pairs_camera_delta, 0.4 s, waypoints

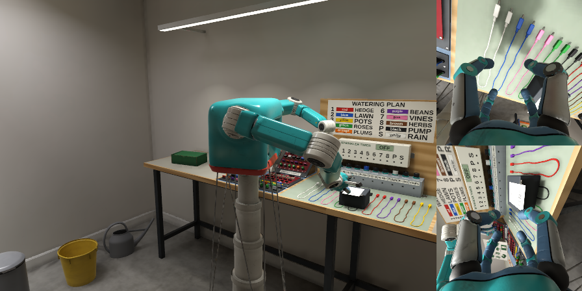R 563 170 1398, 58 19 79, -70 62 36, 44, tips 0 -29 123, 29 0 123, 0 29 123, -29 0 123. L 588 108 1717, 2 98 19, 88 -10 46, 68, tips 0 41 123, 41 0 124, 0 -41 123, -41 0 123. Base. Camera 1454, -2 -98 -20

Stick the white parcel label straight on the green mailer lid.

R: position x=+42 y=+62 z=+52 rotation rx=-0.2 ry=-1.4 rz=-0.6 grip=-1 thumb thumb_x=+0 thumb_y=+0 thumb_z=+0 index index_x=+1 index_y=+0 index_z=+0 middle middle_x=+0 middle_y=+0 middle_z=+0 ring ring_x=+0 ring_y=+0 ring_z=+0 | L: position x=+0 y=+0 z=+0 grip=+1 thumb thumb_x=+0 thumb_y=+0 thumb_z=+0 index index_x=+0 index_y=+0 index_z=+0 middle middle_x=+0 middle_y=+0 middle_z=+0 ring ring_x=+0 ring_y=+0 ring_z=+0 | base forward=+0 left=+0 turn_left=+0.0
